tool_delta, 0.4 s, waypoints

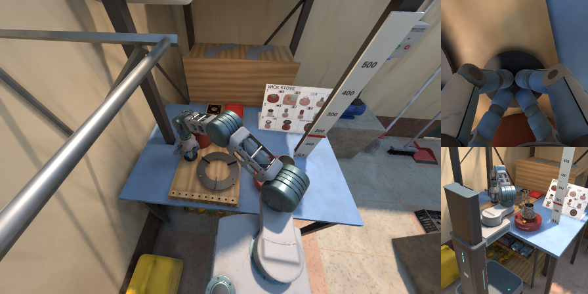R -182 755 525, -1 100 0, -31 -1 95, 12, tips 0 -15 158, 15 0 158, 0 16 158, -16 0 158. Base. Head 7 53. Camera 793, 0 79 61, 100 0 0

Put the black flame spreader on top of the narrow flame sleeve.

R499500495500500500488t500508496i487500493m500489494r512500494 B500500500
